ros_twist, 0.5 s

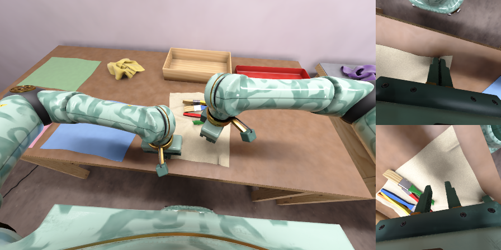R 393 -64 80, 11 -1 -99, -88 47 -10, 28. L 331 88 19, 1 0 -100, 2 100 0, 3. Base. Camera 168 4 481, 54 3 -84, 6 -100 0

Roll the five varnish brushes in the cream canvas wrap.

right_twist: {linear: {x: 0.043, y: 0.015, z: 0.002}, angular: {x: -0.12, y: -0.23, z: 0.67}}
right_gripper: {position: 0.028}
left_twist: {linear: {x: 0.000, y: 0.000, z: 0.000}, angular: {x: 0.00, y: 0.00, z: 0.00}}
left_gripper: {position: 0.003}
cmd_vel: {linear: {x: 0.000, y: 0.000}, angular: {z: 0.000}}
